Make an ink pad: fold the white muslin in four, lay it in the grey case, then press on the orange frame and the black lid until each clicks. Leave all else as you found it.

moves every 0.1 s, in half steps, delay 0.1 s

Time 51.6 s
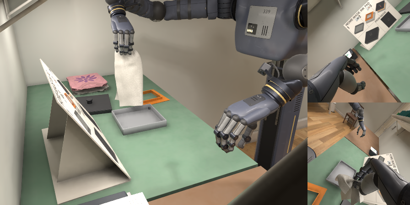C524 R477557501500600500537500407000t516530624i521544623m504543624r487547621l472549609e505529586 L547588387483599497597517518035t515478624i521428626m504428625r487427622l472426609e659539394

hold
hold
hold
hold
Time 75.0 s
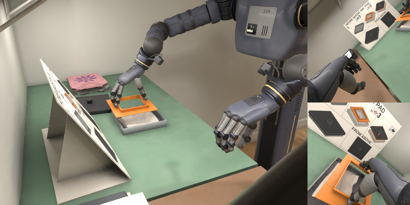C524 R478601484500600500407500463096t514486622i521605625m504605625r488605622l472598606e508551574 L547588387483599497597517518035t515478624i521428626m504428625r487427622l472426609e659539394

R507506498
R514516494497500501500
R523528488
R527534487
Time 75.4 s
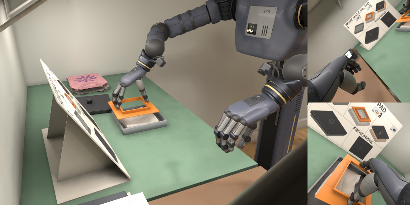C524 R480603483500600499407499463096t514486622i521605624m504605625r488605622l472598606e509552574 L547589387483599497597517518035t515478624i521428626m504428625r487427622l472426609e659539394

R524532491498500499500
R514524494
R507520498
R503518499e501502496
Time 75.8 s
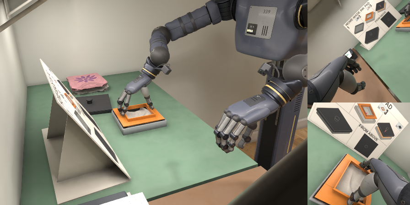C524 R484609481500600498407499463096t514486622i521605625m504605625r488605622l472598606e510556572 L547589387483599497597517518035t515478624i521428626m504428625r487427622l472426609e659539394

R500516500
R500514500
hold
hold
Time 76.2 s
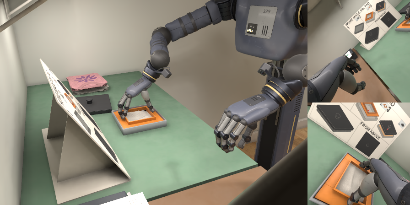C524 R484612481500600498407499463096t514486622i521605625m504605625r488605622l472598606e511557572 L548588387483599497597517518035t515478624i521428626m504428625r487427622l472426609e659539394

hold
R500506500
R500512500
R500516500t501523505i500489503r500498501
R501522503
R501528503
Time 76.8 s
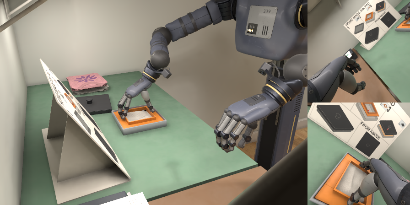C524 R484612480500600498407499463096t513485622i520604625m504604625r488605622l472598606e511557572 L548588387483598497597517518035t515478624i521428626m504428625r487427622l472426609e659539394

R501532503t503524506m500497501
R501538503t502524506i500488503m500496501r500499500
R501542504
R501544504503500499500t502522506i500490503
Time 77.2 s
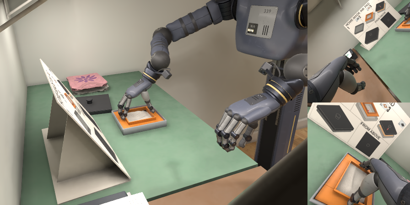C524 R484613480499600497407498463096t513484621i520604625m504604625r488604622l472598606e511558572 L548588388483598497597518518035t515478624i521428626m504428625r487427622l472426609e659539394

R503546505t502516505i501494502m500499500
Rt503515505i501495501m501500500r500501500
hold
R501542504
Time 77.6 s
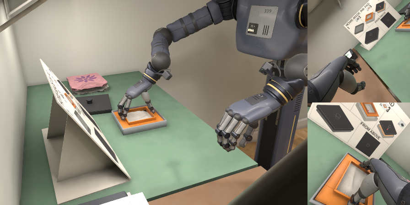C524 R484614480498600497407497463096t512483621i520604625m503604624r488604622l472598606e511558571 L548588388483598497597518518035t515478624i521428626m504428625r487427622l472426609e659539394

R501540504t502511504i500495502
R501532503504500495500t500504502i500499501m500500501
R501522503501500496500t500499500i500501500m500501500r500501500l500501500
R499512502501500498500t500498499i500502499m500502500r500502499l500502499
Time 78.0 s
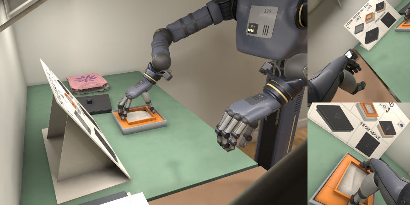C524 R484614480497600497407496464096t512481620i520605624m504604624r488605622l472598606e511558571 L548588388483598497597518518035t515478624i521428626m504428625r487427622l472426609e659539394

R500504500501500498500t500496498i500503499m500504500r500504498l500503499
R500500500t500495497i500505498m500506500r500505498l500504498
Rt501495496i501510494m501513495r500508496l500509494
R499490502t502499498i501507495m501512494
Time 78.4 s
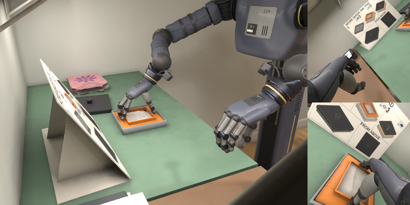C524 R484614480497600497407496464096t512477618i520608623m503607624r487609620l472601604e511559572 L548588387483599497597517518035t515478624i521428626m504428625r487427622l472426609e659539394

R499476502t502502501i501504497m501505497
R495452503t502503501m500499500l499505497
R489436507t501508504i500493504m500495503r500495503l499496502
R468434522500502500500t501512506i500488506m500488506r500487504l499489506e485462521
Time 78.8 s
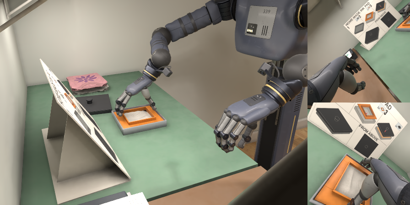C524 R484608480498600497407497464096t514477618i521614619m504616619r487615617l473606601e511556572 L547588387483599497597517518035t515478624i521428626m504428625r487427622l472426609e659539394

R446442538500504500500t500515506i500486505m500488505r500487504l500491505
R430458550501504498500t500514503i500488502m500489503r500490502
R423472554501504498500t500510501i500489500m500489500r500488500l500499501
R418484554500506500500i500489500m500488500r500488500l500494503
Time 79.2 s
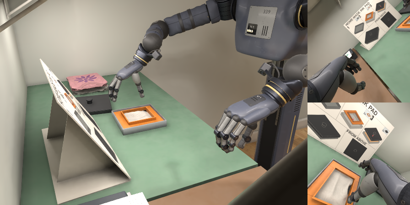C524 R473596487498600497406497466093t515493624i521598626m504603625r488601622l472597606e508549578 L548588387483599497597517518035t515478624i521428626m504428625r487427622l472426609e659540394

R418490556502506501500t500505500i500488500m500488500r500489500l500492503
R418496556503506499500t500512500i500488500m500487500r500488500l500489502e499482523
R418498556501506498500t500512500i500490500m500488500r500489500e498482518
R418502556500506500500t500511500i500495500m500494500r500495500l500494500e498488512
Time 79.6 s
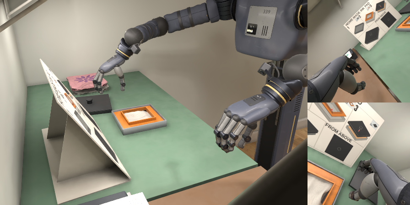C524 R456594499499600498405498470067t515503624i521583625m504587625r488585622l472588609e508546584 L547588387483599497597517518035t515478624i521428626m504428625r487427622l472426609e659539394

R417504558502506501500t500504500i500497500m500495500r500497500l500495500
R418506556502506501500t500504500i500499500m500496500r500498500
R420510555500506500500t500504500
R426514550502504501500t500503500i500498500m499500500
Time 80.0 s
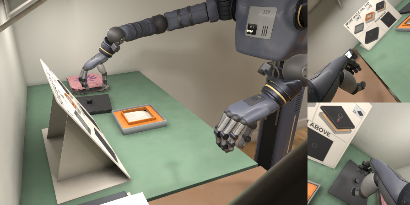C524 R437594511499600499404499474050t515513624i521577625m504579625r488579622l472581609e507544585 L547588387483599497597517518035t515478624i521428626m504428625r487427622l472426609e659540394

R436514545502504501500t501508500i500495500m500499500
R454510532t500501500i500501500m500500501
R473506519i500502500m500499500
R489502509
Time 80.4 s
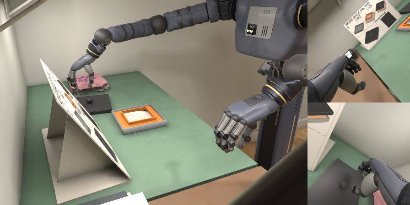C524 R423597521500600500403500476042t515519624i521575625m504577625r488578622l472580609e507544581 L547588387483599497597517518035t515478624i521428626m504428625r487427622l472426609e659540394

hold
R500500500m500501500
hold
R503502499
R506508495
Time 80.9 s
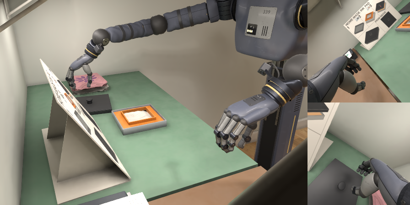C524 R422597522499600500403499476046t515516624i521577625m504577625r488578622l472580609e507544581 L547588387483599497597517518035t515478624i521428626m504428625r487427622l472426609e659540394

R513516493
R523528486
R531540482
R528540484e505512504
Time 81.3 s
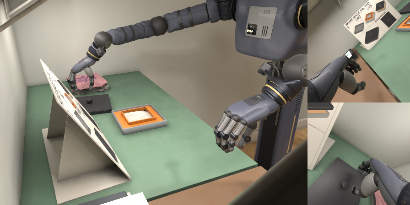C524 R425601520499600500403499476046t515516624i521577625m504578625r488578622l472580609e507546581 L547588387483599497597517518035t515478624i521428626m504428625r487427622l472426609e659540394

R520538489
R510532495
R505532497
R500526500
